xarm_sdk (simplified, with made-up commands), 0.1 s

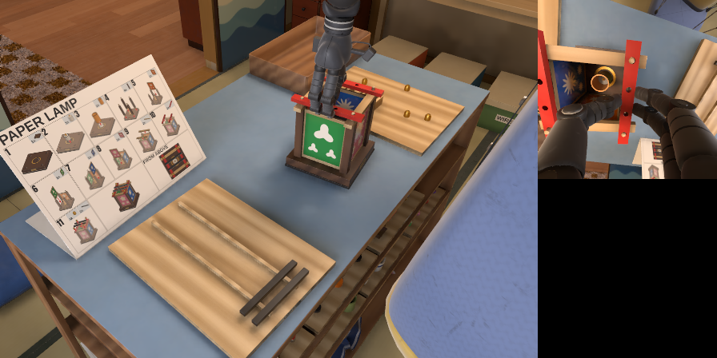R 672 -231 211, -2 5 -100, -45 89 6, 13, tips 0 -19 175, 15 18 177, -15 17 178. Base. Camera 29 404 797, 60 -43 -68, -58 -81 0
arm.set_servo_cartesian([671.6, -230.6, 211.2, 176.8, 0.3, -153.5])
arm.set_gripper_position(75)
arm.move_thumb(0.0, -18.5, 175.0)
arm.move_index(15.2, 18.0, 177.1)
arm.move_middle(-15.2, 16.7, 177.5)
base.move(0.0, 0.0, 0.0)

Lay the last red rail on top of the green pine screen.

arm.set_servo_cartesian([672.0, -231.2, 204.8, 176.8, 0.3, -153.5])
arm.set_gripper_position(0)
arm.move_thumb(0.0, 9.0, 161.4)
arm.move_index(15.2, -5.0, 167.1)
arm.move_middle(-15.2, -7.2, 166.6)
